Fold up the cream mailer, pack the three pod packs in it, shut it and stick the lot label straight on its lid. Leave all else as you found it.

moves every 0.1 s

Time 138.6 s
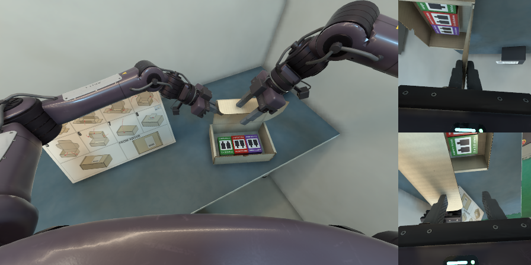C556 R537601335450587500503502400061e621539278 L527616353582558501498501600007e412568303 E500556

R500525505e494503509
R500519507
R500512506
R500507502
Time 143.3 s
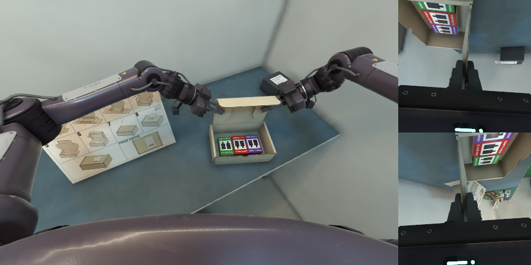C556 R564616355418557494505498400007e619550282 L527616353582557501497502600007e412569303 E500556

L497499499500499500540
L494496499500499500540
L484487499500500500540
L472478499500500500540
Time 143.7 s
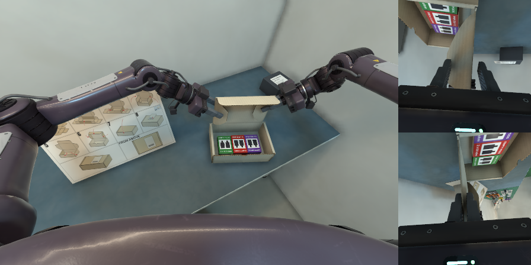C556 R564616355418557495504498400007e619551281 L523614353582557502497502600054e409567301 E500556

L460473497500500501526e475483487
L457475492500500503500e474481485
L467496476500500511500e481484488
L480520460500500520500
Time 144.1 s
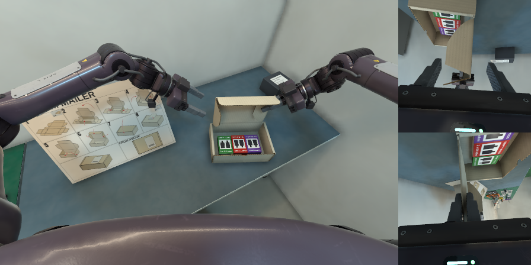C556 R564616355418557496504498400007e620551281 L507606348577564502496502600080e398560295 E500556

L488532454499500525500
L494535456499500524500
L507536469500500519500
L519535485500500513500
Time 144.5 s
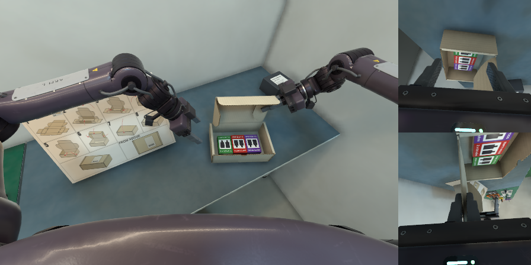C556 R564616355418557496504498400007e620551282 L505621331551586503495500600080e402558299 E500556

L527534495500500509500
L528531498500500507500e540507521
L518524499
L505516499500500501500
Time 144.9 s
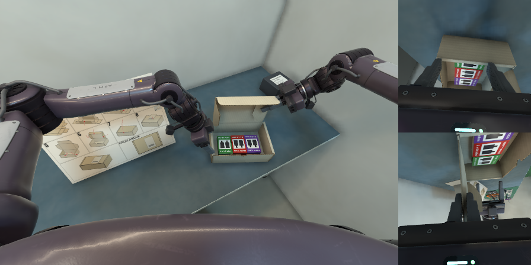C556 R563616355418557496504498400007e619551281 L516635330542591502495500600080e416562306 E500556

L498514499
L498512499
L497513499
hold
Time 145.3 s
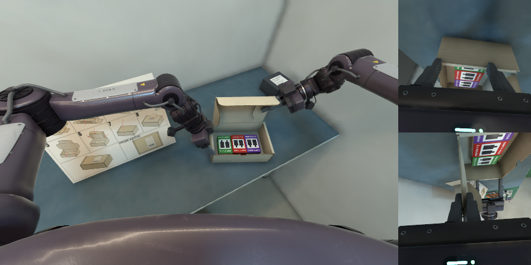C556 R564616356418557496504498400007e620551282 L517638331543590501495501600080e417564307 E500556

hold
L497503499
L497495500
L497493504502502501500
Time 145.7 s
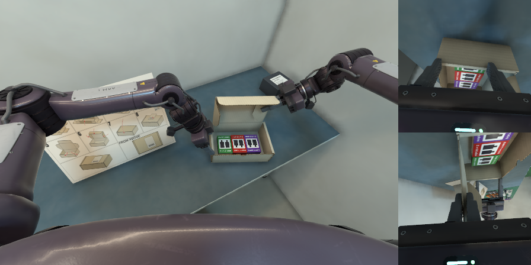C556 R564616355418557495504498400007e619551282 L516637330542591501495501600080e417563307 E500556

L496495506502505500500
L496502504
L498508501
L499511499500500500500
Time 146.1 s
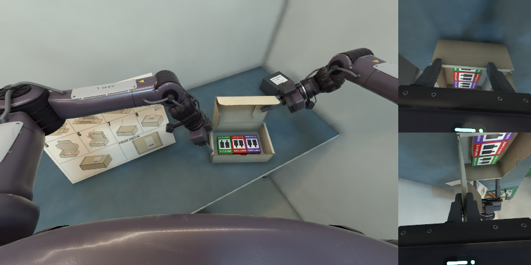C556 R564616355418557496504498400007e619551282 L515638332542591500499500600080e417563307 E500556

L500510499
L498511499
hold
hold
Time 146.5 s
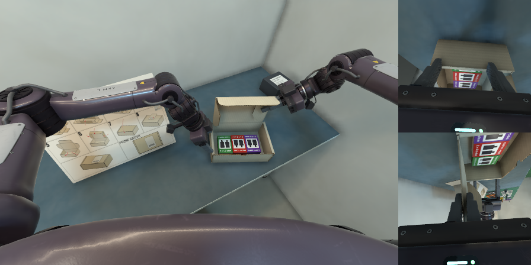C556 R564616356418557496504498400007e620551282 L516638333544590500499500600080e417564307 E500556

R498500500499500500540
R498500500500500500540
R498500500500500500540
R499499500500500500540
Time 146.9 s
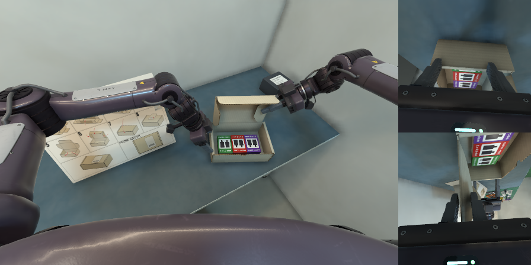C556 R564616356418557496504498400028e619551283 L516638333544590500499500600080e417564307 E500556

R499499500500500500532
hold
hold
hold
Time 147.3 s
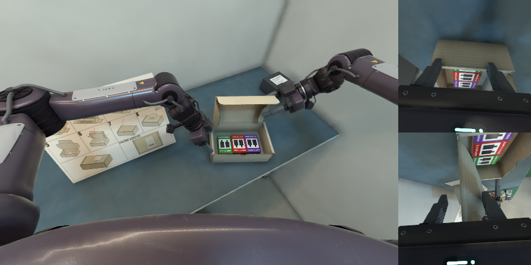C556 R564616356418557496504498400060e619551283 L516638333544590500499500600080e417564307 E500556

R501499499503498499500
R504497496509494498500
R507496494517489496500
R509495491524484495500
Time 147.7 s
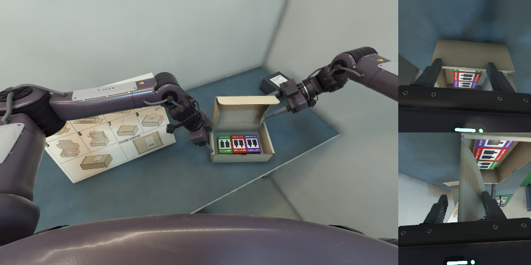C556 R566615354420560497514512402060e621549280 L516638333544590500499500600080e417564307 E500556

R510495488526481494500
R509496483525480491500
R508497476518483489500
R508497466507486488500e508487484
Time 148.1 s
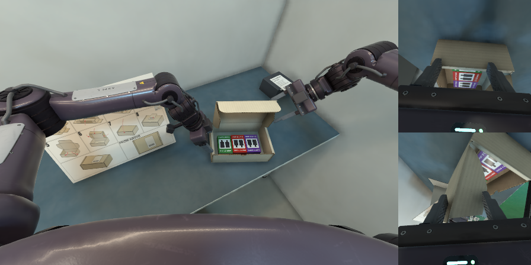C556 R570614346430571499543541420060e626544272 L516638333544590500499500600080e417564307 E500556

R509496461496489485500e499483496
R509494462485491480500e489477514
R506492468479497477500e477468528
R500492476477505475500e470463531 L498510498
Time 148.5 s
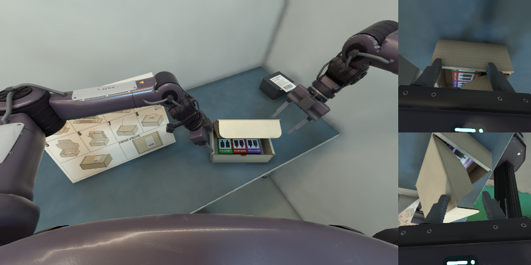C556 R573611331453586477560512421060e622534275 L515638333544590500500500600080e417564307 E500556

R494495482482513475500e473468523
R488499487491519477500e487483509
R484503489499522480500e499496500 L498510498
R483506490504523482500e504501496
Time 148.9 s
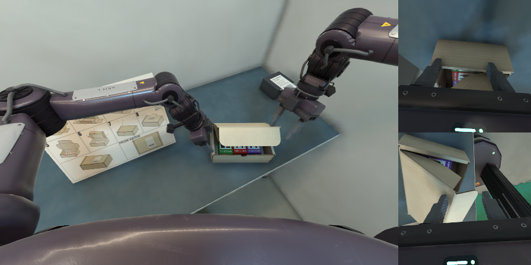C556 R569611324477593472534481408060e617526279 L516638333544590500500500600080e417564307 E500556

R482509491510523486500e508504491
R482512492518521489500
R486512493524516494500
R493511495527509499500
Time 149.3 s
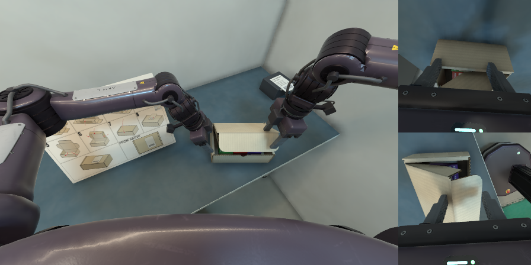C556 R562615321490599502502502400060e623529272 L516638333544590500500500600080e417564307 E500556

R499512499526504501500
R500514504523503501500e518531474
R500515509515502501500e508525489
R500515514502500500500e497504509
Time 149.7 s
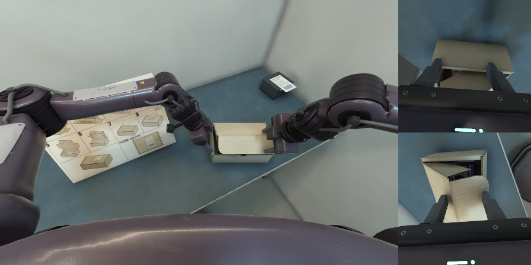C556 R562621323490593535497535406060e630541262 L515638334544590500500500600080e417564308 E500556

R500514517492499500500e489493524
R499512516487499500500
R499509511489499500500
R500506505495499500500
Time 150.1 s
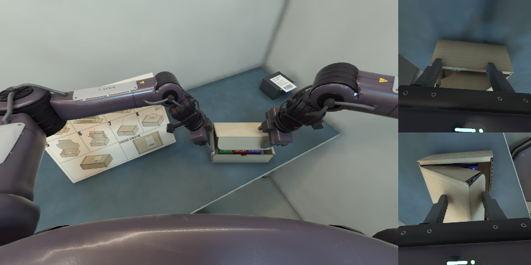C556 R562626329490597521498521402060e625537272 L516638333544590500499500600079e417564307 E500556

R500506501500500500500
R500509497504500500500
R500510495505500500500
R500510494
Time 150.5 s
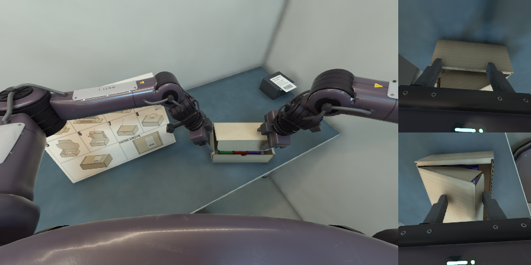C556 R562629329490596525498525403061e626539271 L516638333544590500499500600079e417564307 E500556

R499509492495500500500
R498507489484499499500
R496506488481498497500
R495507488485498496500
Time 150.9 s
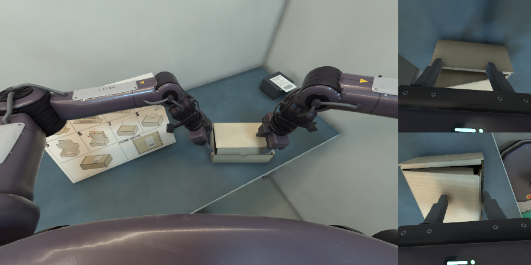C556 R561632325492599508500509400060e622537277 L516638333544590500500500600079e417564307 E500556

R496509490490499495500
R498511493493500494500
R498511496496500495500e484497518
R499510498
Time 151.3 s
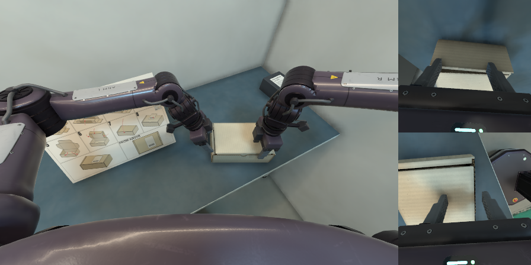C556 R560636322499600497501497400060e615536286 L516638333544590500500500600079e417564307 E500556

R500507499
hold
hold
R500493499499500500466 L498503498500500502465
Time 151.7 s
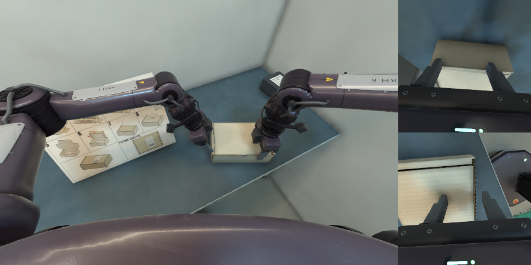C556 R560638322500600497501497400060e615536286 L516638333544590500499500600079e417564307 E500556

R499484498 L498495499501500502500e502493502
R494475495500501500500 L501483504504500501500e502487503
R486471486500503499500 L505472513509498500500
R471479471501505499500 L513473532519493500500
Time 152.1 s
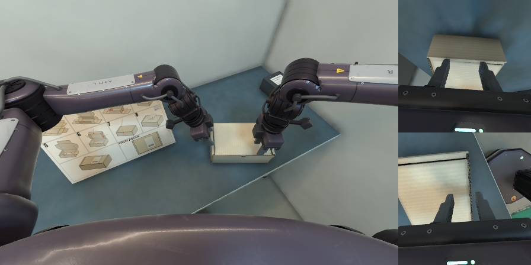C556 R557628318500600497498497400030e615533284 L516631335543590506498494600045e417559307 E500556

R456490459501508500500 L522479550528489499500
R450497454501509500500e473493525 L526486557531488499500
R449498454501509500500 L526491559532488499500
R449497453501510500500 L525497558532488498500e532507507
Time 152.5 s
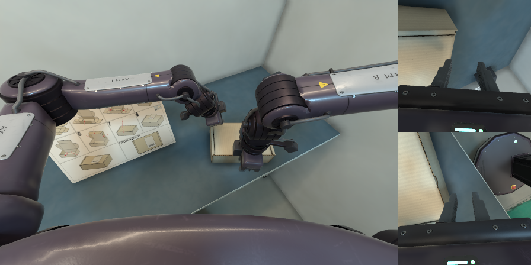C556 R536625300500600499486499401026e604530294 L528625360539577551482452586044e427559311 E500556

R450497454500509500500 L523502554531488498500e536506507
R459498461500507500500 L518503544526489498500
R471498472500505501500 L512502530519492499500
R484499485500503501500 L506501515510496500500
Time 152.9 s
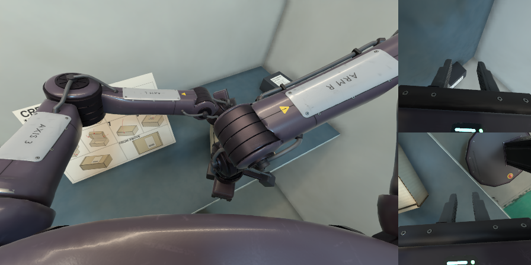C556 R519624284500600500474500403026e583528305 L537626379530551581469425558044e442561313 E500556

hold
L500500499501500499500
R499500499
hold
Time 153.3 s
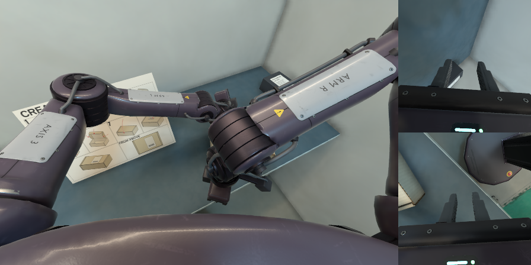C556 R517624283500600500473500404026e581529306 L537626380530548583468424556044e443562313 E500556

hold
B501495500
B502486500
B504475500
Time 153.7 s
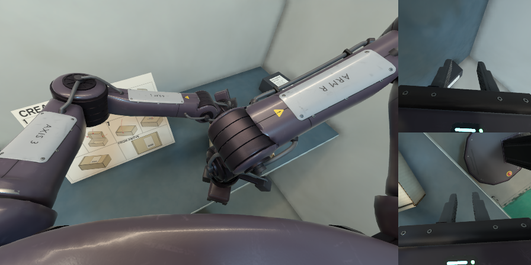C556 R518624283501600500473500404026e583529306 L538626380530548583467424556044e444562313 E500556

L504500500 B505465499
L505500500500500501500 B506457499
B507451499
B508447500
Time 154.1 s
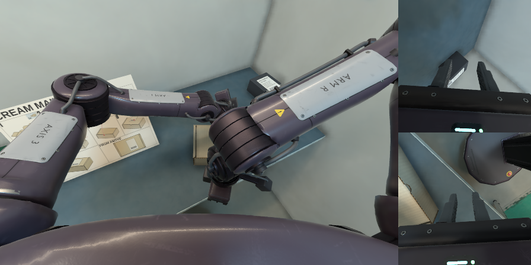C556 R518624283500600500473500404026e582529306 L538626381530548583468423556044e443562313 E500556

B508444500
B508442499
B508441499
B508444499
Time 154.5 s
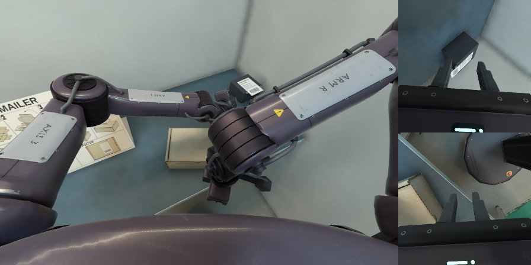C556 R517624283500600500473500404026e581529306 L537626381530548583468423556044e443562313 E500556

B508448499
B507453499
B506460500
B504469500
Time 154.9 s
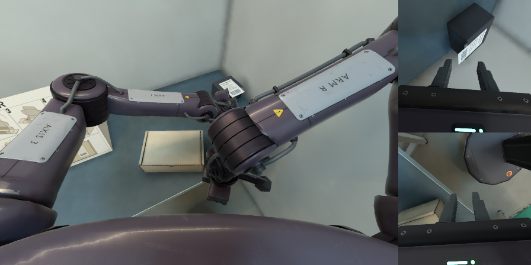C556 R517624283500600500473500404026e580529306 L537626380529548583468423556044e441562313 E500556

L497499498 B503478500
B502488500
hold
hold
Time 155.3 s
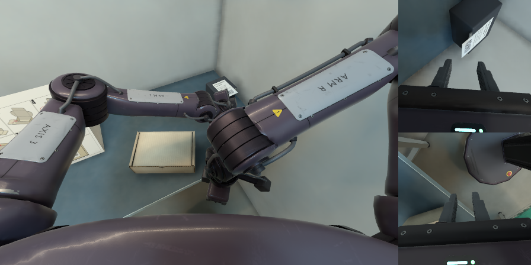C556 R516624283500600500474500404026e579529306 L536626380529548583468423556044e441562313 E500556

hold
hold
hold
hold
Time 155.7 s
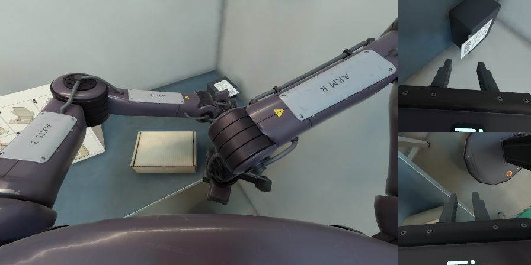C556 R517624283500600500474500404026e581529306 L537626380530548583468423556044e443562313 E500556

hold
hold
L499501505e502506500
L500504512e506507500
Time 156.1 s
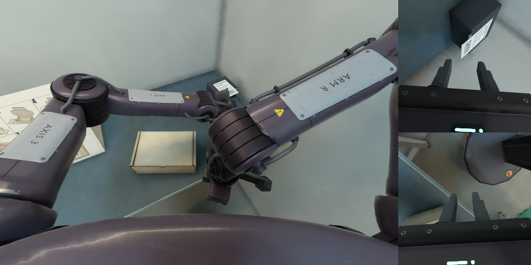C556 R517624283500600500473500404026e581528306 L537626382530548583468423556044e443562313 E500556

L501508518e510505500
L501509523e514503500
L502510521
L503508518
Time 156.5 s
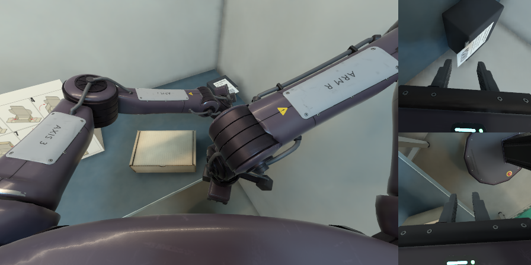C556 R517623283500600500474500404026e581528305 L538629391529548583468423556044e448563313 E500556

L504507515
L504506512
L501501508
L498496504
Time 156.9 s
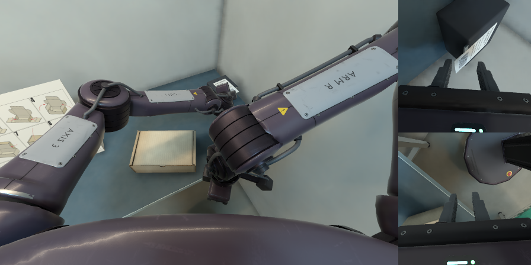C556 R517623283500600500473500404026e581528305 L540632397530548583468423556044e453565312 E500556

L497495502
hold
L498499500
hold
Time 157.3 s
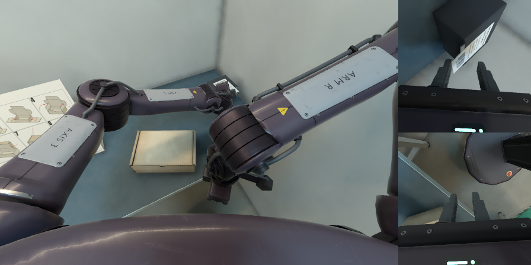C556 R517623283500600500474500404026e581528305 L540631398530548582468424556045e453565312 E500556

L498499500500500500460
L499499499500500500460
L500499498500500500460
hold
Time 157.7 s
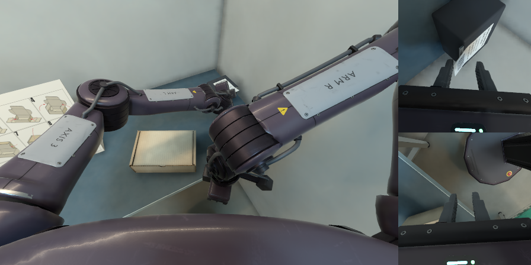C556 R517623283500600500473500404026e581528305 L539631398529548582468424556032e453565312 E500556

L500499498500500499468
hold
hold
hold
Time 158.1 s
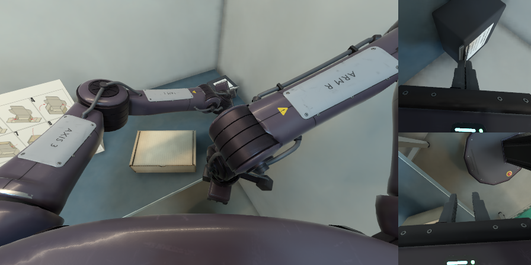C556 R517623283500600500473500404026e581528305 L539631398530548583467424556000e452565312 E500556

L500499498
L501496495
L503490491
L505478489
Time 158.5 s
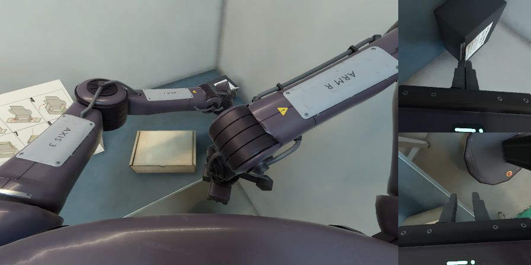C556 R517623283500600500473500404026e581528305 L540629396530548582468424556000e452564312 E500556

L505468489
L504464490e496485502
L500466489501501501500e493483502
L487476478504504501500
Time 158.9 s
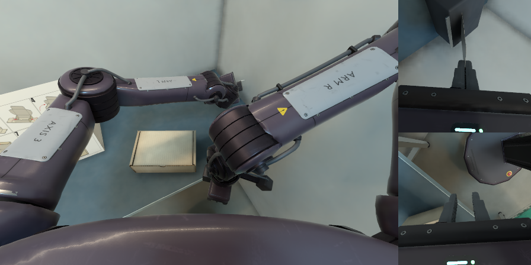C556 R517623283500600500474500404026e581528305 L542615392530548583469423556000e448558313 E500556

L472488466505507501500
L463496458506509501500
L460502455507510502500e454477492
L460504455508510502500e460471488
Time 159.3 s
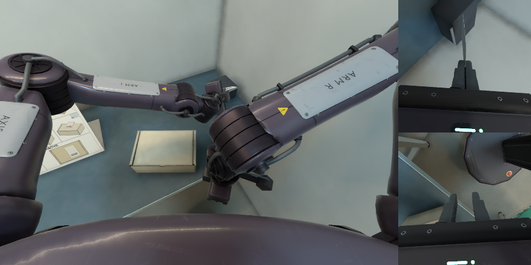C556 R517623283500600500474500404026e582528305 L528612375540541582477418552000e428549311 E500556

L461505455507510502500e462478486
L461505454507510502500e456498482
L460505454507510502500e451517475
L460505455508510502500e448530467
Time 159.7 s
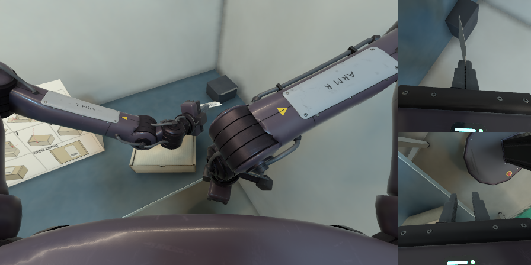C556 R517623283500600500473500404026e582528305 L510614355551534579488412546000e408547303 E500556

R499499501 L460504454508510501500e446534457
R495498510500498501500e499488497 L460504454508510501500e444532444
R489497523500496502500e497483495 L460503455509510501500e448525433
R482495537501494502500 L461506456510509502500e459517429
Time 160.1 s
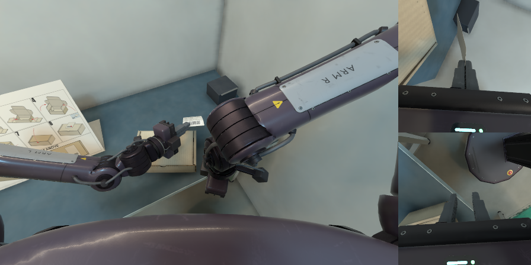C556 R515622289499600500476500403026e581524304 L492616335562526574496407537000e384560279 E500556

R477494548501492503500 L463508460510507502500e470508433
R476494553501492503500 L467512466511505501500e482506446
R476493554500492504500 L471514472512503500500e491505465
R476493553500492504500 L477512479510501500500e496504480
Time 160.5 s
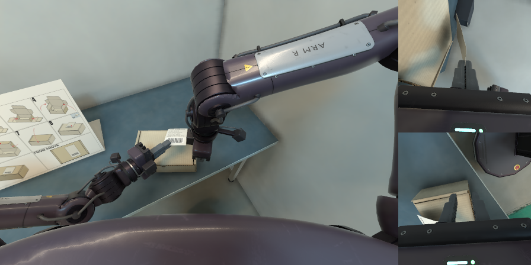C556 R504619312494600500489499401026e577523306 L477621321567515572500402521000e375563255 E500556

R477494551501492503500 L484508485507500500500e499504489
R481495541502493503500e482506506 L492504492504500500500e500503495
R486496528501495502500 L499501497
R494497514
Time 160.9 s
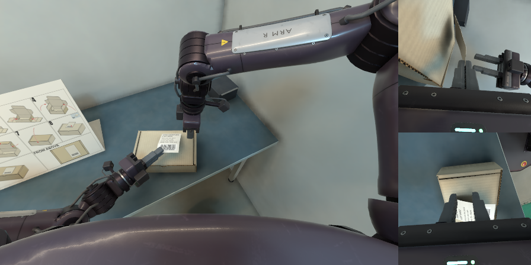C556 R496618331490600499499499400026e570525307 L473624317568510573500401514000e375564252 E500556

R499499503501500501500
hold
hold
R501499499
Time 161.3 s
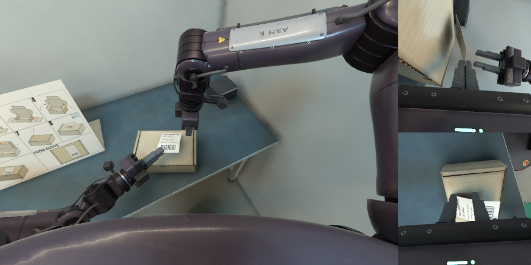C556 R495617332490599500499500400026e569525308 L473623317568510573500401514000e374564252 E500556

hold
R502499499 L501500500
R503499499
hold
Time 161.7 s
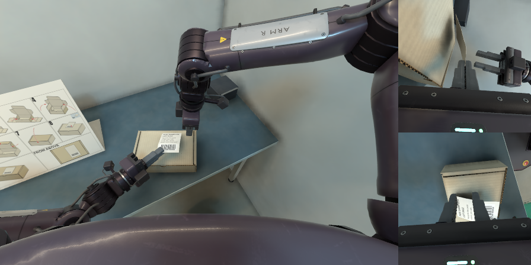C556 R496617332490599500499500400026e570525307 L473624317568510573500401514000e374564252 E500556

hold
hold
R495503499 L501505499502500500500
R489506499 L500511498
R482510500 L499516497501499500500
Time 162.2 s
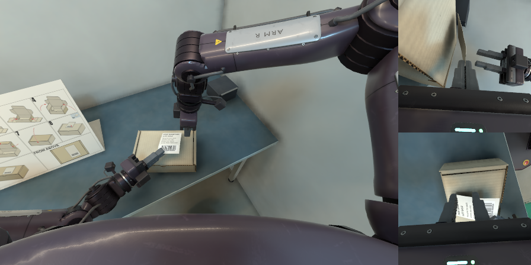C556 R493619332490599500499500400026e567526308 L472626317568509573500401513000e375566254 E500556

R477512500500499500500 L498518496500499500500e503512504
R476513499 L499514496493500500500
R477513499 L500508496486500500500
R481514499 L501503497483500500500
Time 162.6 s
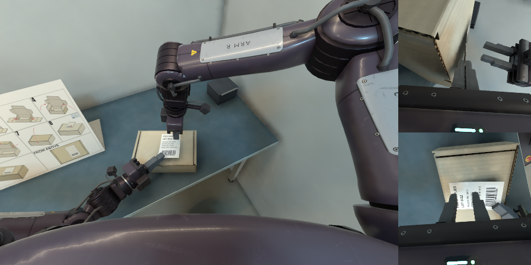C556 R483625332490600500500500400026e556530310 L472632315567516572499403523000e376567253 E500556

R485515499 L502501499482500500500
R489515499 L502499500482500501500
R491515499 L501497500483500501500
R495514499 L501496501483500500500
